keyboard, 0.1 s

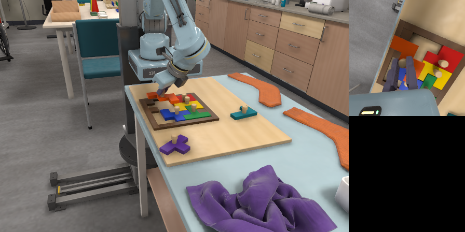R -29 349 833, -43 84 32, 60 0 80, 15. Camera 437, 1 47 88, 100 -1 0

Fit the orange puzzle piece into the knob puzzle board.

> f6 x15
